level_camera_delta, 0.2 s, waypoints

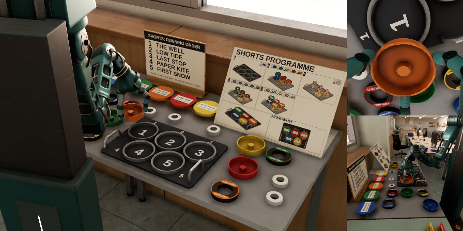R -185 871 1442, -1 100 1, -99 -1 -13, 92, tips 0 -58 152, 46 26 153, -45 26 153. Base. Camera 954, -1 53 85, 100 2 0

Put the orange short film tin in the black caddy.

R549500464499503499485t500512500i484490498m517490498 B500500500
